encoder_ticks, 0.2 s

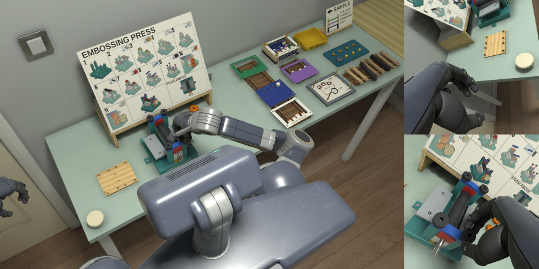R joints 52 64 -72 117 43 -91 50, 478 -176 146, 2 4 -100, 100 0 2, 18, tips 15 31 124, 24 64 125, 6 64 124, -10 43 56, -22 42 51. L joints 72 86 -71 78 112 -85 -53, 482 357 202, 0 0 -100, -50 87 0, 33, tips 15 -23 124, 24 -71 126, 6 -71 126, -10 -40 66, -22 -39 59. Torso joints 528. Base. Camera -151 131 1124, 50 -30 -81, -52 -85 0
2644,2776,1228,3384,2537,1011,2616,18,15,31,124,24,64,125,6,64,124,-10,43,56,-22,42,51,2871,3021,1237,2936,3319,1078,1446,33,15,-23,124,24,-71,126,6,-71,126,-10,-40,66,-22,-39,59,528,0,0,2048

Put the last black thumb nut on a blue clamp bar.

2644,2775,1225,3383,2536,1011,2616,23,15,28,124,24,67,125,6,67,124,-10,43,56,-21,41,52,2870,3021,1237,2935,3319,1077,1446,33,15,-23,124,25,-71,125,6,-71,126,-10,-40,66,-21,-39,59,528,0,0,2048
